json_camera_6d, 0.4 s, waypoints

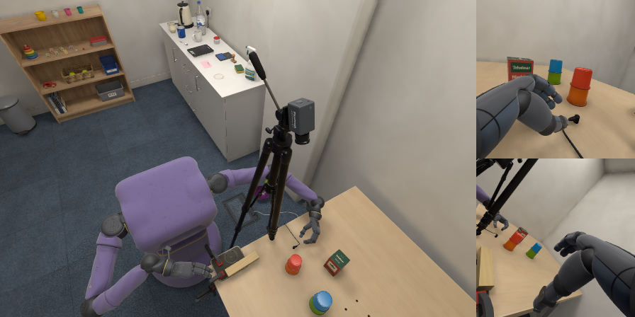R -154 467 1040, 60 60 53, 78 -30 -55, 83, tips 17 -11 104, 26 92 107, 7 92 107. L 336 406 1304, -66 74 14, -40 -50 76, 25, tips 17 -20 106, 26 -61 107, 7 -61 107. Camera 1299, 0 -66 -75
{"right": {"position": [-0.154, 0.467, 1.040], "rotation": [0.167, -0.742, 0.649, 0.779, -0.304, -0.549], "gripper": 0.083, "thumb": [0.017, -0.011, 0.104], "index": [0.026, 0.092, 0.107], "middle": [0.007, 0.092, 0.107]}, "left": {"position": [0.336, 0.406, 1.304], "rotation": [-0.637, -0.443, -0.630, -0.404, -0.505, 0.763], "gripper": 0.025, "thumb": [0.017, -0.020, 0.106], "index": [0.026, -0.061, 0.107], "middle": [0.007, -0.061, 0.107]}}

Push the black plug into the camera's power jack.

{"right": {"position": [-0.154, 0.467, 1.040], "rotation": [0.167, -0.742, 0.649, 0.779, -0.304, -0.549], "gripper": 0.083, "thumb": [0.017, -0.011, 0.104], "index": [0.026, 0.092, 0.107], "middle": [0.007, 0.092, 0.107]}, "left": {"position": [0.289, 0.443, 1.305], "rotation": [-0.614, -0.487, -0.622, -0.380, -0.508, 0.773], "gripper": 0.025, "thumb": [0.017, -0.020, 0.105], "index": [0.026, -0.061, 0.107], "middle": [0.007, -0.061, 0.107]}}
